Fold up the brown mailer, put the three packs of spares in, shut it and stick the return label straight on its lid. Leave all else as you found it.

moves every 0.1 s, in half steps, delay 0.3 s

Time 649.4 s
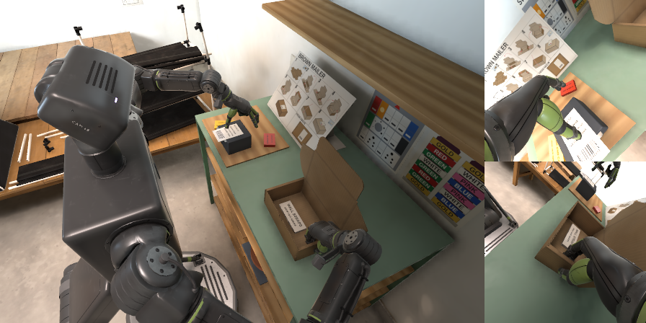C547 R554693338501600501460500592005t516538624i523559625m506558624r490543555l478542551e521655260 L496672461500600500401500490096t515512623i524394624m506394625r490460566l478461560e397626468

L451510589500508500500
L463542566502508501500
L479570537
Rt500509496 L491554514
hold
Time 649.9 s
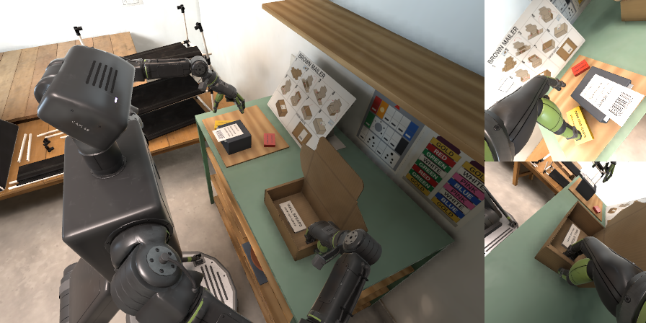C547 R554693338501600501460500592005t516538624i523559625m506558624r490543555l478542551e521655260 L481673488501600500400501498096t515512623i524394624m506394625r490460566l478461560e387618465

hold
hold
hold
hold
L501498496
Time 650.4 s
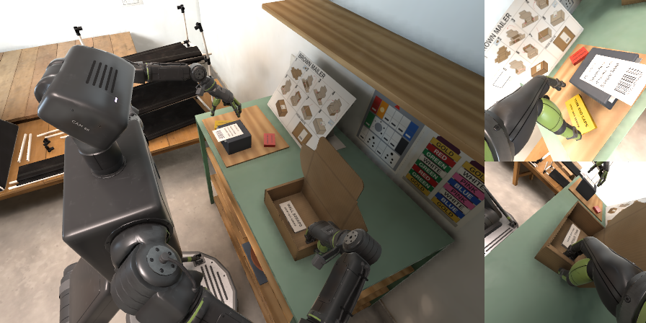C547 R554693338501600501460500592005t516538623i523559625m506558624r490543555l478542551e521655260 L479683492500600500400500500096t515512623i524394624m506394625r490460566l478461560e388620465

L502498494
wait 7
Lt500502499i499498499
Lt501509497i499491496m499494497r500501506l501500502
Lt500517491i498483489m499486491r498485534l500498521
Lt501520486i498483488m498483488r496447548l496471543
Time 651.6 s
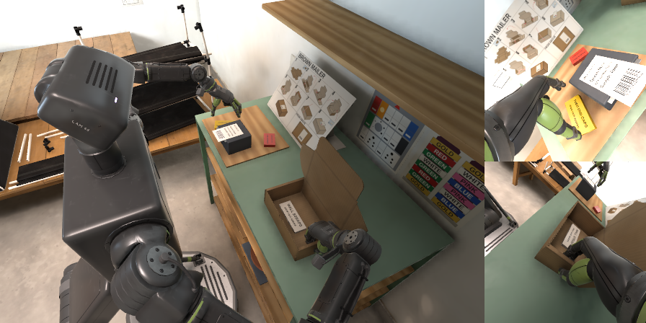C547 R554693338501600501460500592006t516538623i523559625m506558624r490543555l478542551e521655260 L479683491500600501400500500096t515512623i524394624m506394625r490460566l478461560e388620465

Lt500515488i498485487m498483487r497418532l491430533
Lt499508492m499488491r499423503l489419504
Lt499503496l495446485
Lt500501498r501485492l500480485
Lt500498501i500503502m500503502r501500501l503499499
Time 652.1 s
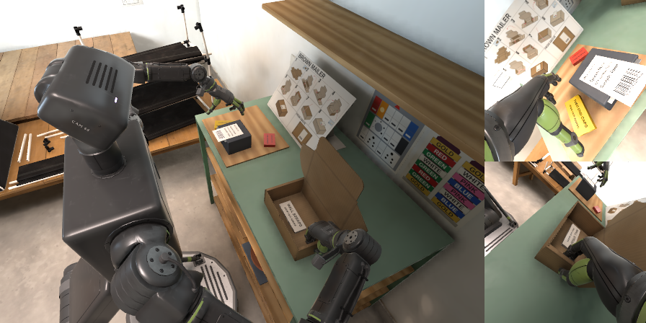C547 R554693338501600501460500592006t516538623i523559625m506558624r490543555l478542551e521655260 L479683491500600500400500500096t516533610i522375611m505376614r486413616l475433604e388620465

Rt500509497m500497498 L499522502t500491508i500512510m500513510r500511509l502505505
L497554508500498500500t500489510m500513510r500511509l501505505
L497570508t500490508i500512509m500513509r500512509l501505505
L499564504500498500500t500492505m500506504r500504503l500505504
L498548499t500494503i500505504m500504503r500504503
